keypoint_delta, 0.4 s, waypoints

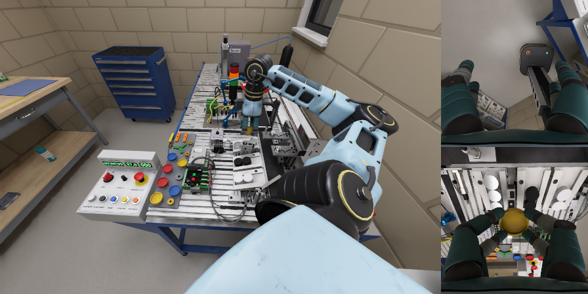R 107 368 455, -1 100 0, -5 0 -100, 26, tips 19 -21 130, 19 21 130, -19 19 130, -19 -19 130. L -444 265 -69, 0 100 0, 70 0 72, 112, tips 19 66 131, 19 -66 131, -19 -66 131, -19 66 131. Base. Head -46 46. Camera 570, 0 72 70, 100 0 0

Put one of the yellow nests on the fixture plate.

R613476513502500484503500515t499511496i500483494m500484494r501513496 L500500500500500500500500500
